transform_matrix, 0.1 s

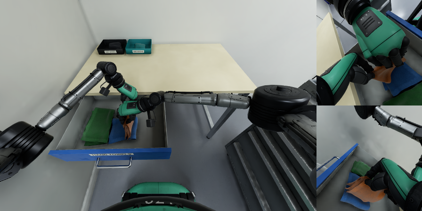R 416 161 824, 0 32 -95, 0 95 32, 2, tips 14 35 124, 21 53 126, 3 53 128, -13 49 122, -27 49 109. L 518 162 823, 1 29 -96, 0 96 29, 2, tips 18 -35 125, 22 -53 126, 6 -52 127, -12 -47 122, -28 -49 109. Base. Head 0 44. Camera 133 0 1296, 63 0 -78, 0 -100 0
right matrix: -1.000 0.000 -0.002 0.416 -0.001 0.948 0.320 0.161 0.002 0.320 -0.948 0.824; gripper: 0.002; thumb: 0.014 0.035 0.124; index: 0.021 0.053 0.126; middle: 0.003 0.053 0.128; ring: -0.013 0.049 0.122; little: -0.027 0.049 0.109
left matrix: -1.000 -0.002 0.010 0.518 0.001 0.956 0.295 0.162 -0.010 0.295 -0.955 0.823; gripper: 0.002; thumb: 0.018 -0.035 0.125; index: 0.022 -0.053 0.126; middle: 0.006 -0.052 0.127; ring: -0.012 -0.047 0.122; little: -0.028 -0.049 0.109
base: 0.000 0.000 0.000
head: 0.002 0.768

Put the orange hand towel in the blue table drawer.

right matrix: -1.000 0.000 -0.003 0.416 -0.001 0.956 0.295 0.145 0.002 0.295 -0.956 0.821; gripper: 0.000; thumb: 0.020 0.077 0.102; index: 0.018 0.025 0.112; middle: 0.005 0.035 0.118; ring: -0.012 0.047 0.121; little: -0.027 0.048 0.109
left matrix: -1.000 -0.001 0.010 0.518 0.001 0.961 0.278 0.146 -0.010 0.278 -0.961 0.822; gripper: 0.000; thumb: 0.021 -0.079 0.101; index: 0.018 -0.027 0.113; middle: 0.005 -0.037 0.119
head: 0.000 0.768
